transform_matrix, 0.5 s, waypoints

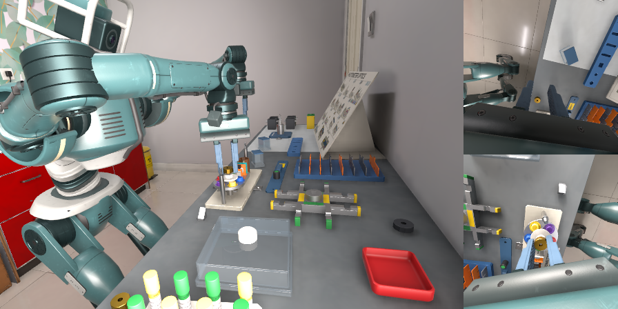R 440 -63 80, 0 0 -100, -93 -37 0, 23. L 373 303 147, -1 1 -100, 100 0 -1, 30. Base. Camera 643 -619 290, -31 91 -29, 95 30 -8
right matrix: 0.369 -0.929 0.000 0.440 -0.929 -0.369 -0.001 -0.063 0.001 0.001 -1.000 0.080; gripper: 0.023
left matrix: 0.001 1.000 -0.008 0.373 1.000 -0.001 0.006 0.303 0.006 -0.008 -1.000 0.147; gripper: 0.030
base: 0.000 0.000 0.000

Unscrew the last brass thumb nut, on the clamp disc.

right matrix: 0.993 -0.116 0.007 0.441 -0.116 -0.993 0.007 -0.061 0.006 -0.008 -1.000 0.081; gripper: 0.000
left matrix: 0.002 1.000 -0.008 0.372 1.000 -0.001 0.006 0.303 0.005 -0.008 -1.000 0.147
